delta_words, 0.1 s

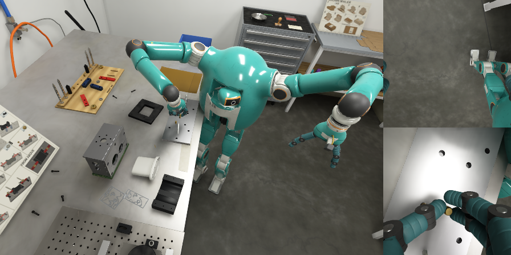R -1 817 816, 18 90 40, 94 -28 22, 0, tips 0 -10 145, 12 5 145, -12 10 148. L 487 612 446, 0 100 -1, -86 1 51, 126, tips 0 75 145, 12 -74 147, -12 -74 147. Base. Camera 1804, 6 75 66, 100 -8 0

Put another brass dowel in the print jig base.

R right 25 down 18 near 12 cw 5t500503499i500500500m500493498 B500500500
